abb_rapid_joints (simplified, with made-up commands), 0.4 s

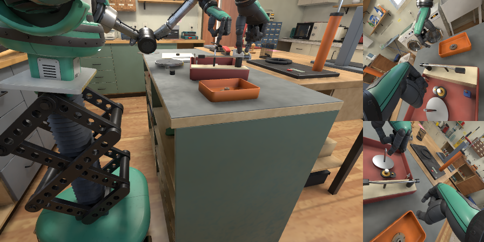R joints 110 48 -94 99 82 -59 27, 581 -121 993, -1 0 -100, 88 47 -1, 14, tips 15 26 124, 15 67 125, 7 43 74, -10 41 66, -22 39 59. L joints 63 20 -23 89 63 -93 -23, 581 81 1000, 4 -9 -99, -48 87 -10, 0, tips 21 -44 80, 18 -46 123, 6 -43 75, -10 -40 66, -23 -39 60. Torso joints 214. Base. Camera 233 -687 1057, 21 86 -47, 97 -24 1
T_ROB_R: MoveAbsJ [109.7,48.3,-93.6,99.3,82.3,-59.5,26.9], v10, fine, tool0;
T_ROB_R: g_MoveTo 13.7;
T_ROB_R: Set_thumb [15.1,26.3,124.4];
T_ROB_R: Set_index [14.9,67.1,125.2];
T_ROB_R: Set_middle [6.7,42.9,73.6];
T_ROB_R: Set_ring [-9.9,40.6,65.6];
T_ROB_R: Set_little [-21.6,39.4,59.2];
T_ROB_L: MoveAbsJ [62.9,19.7,-23.5,89.5,62.9,-92.6,-23.2], v10, fine, tool0;
T_ROB_L: g_MoveTo 0.0;
T_ROB_L: Set_thumb [21.1,-43.9,80.2];
T_ROB_L: Set_index [17.6,-45.7,123.3];
T_ROB_L: Set_middle [6.1,-43.2,74.7];
T_ROB_L: Set_ring [-10.2,-40.1,66.5];
T_ROB_L: Set_little [-22.6,-39.1,60.0];
Set_torso [214.1];
Set_base [0.0,0.0,0.0];

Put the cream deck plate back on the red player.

T_ROB_R: g_MoveTo 13.6;
T_ROB_R: Set_thumb [14.9,25.9,124.3];
T_ROB_R: Set_index [14.8,66.8,125.1];
T_ROB_R: Set_middle [6.6,43.0,73.8];
T_ROB_R: Set_ring [-9.9,40.6,65.1];
T_ROB_R: Set_little [-21.4,39.3,58.9];
T_ROB_L: g_MoveTo 42.5;
T_ROB_L: Set_thumb [15.9,-2.1,125.3];
T_ROB_L: Set_index [15.0,-101.3,125.4];
T_ROB_L: Set_middle [6.1,-43.2,74.6];
T_ROB_L: Set_ring [-10.3,-39.8,66.9];
T_ROB_L: Set_little [-22.3,-38.5,60.6];
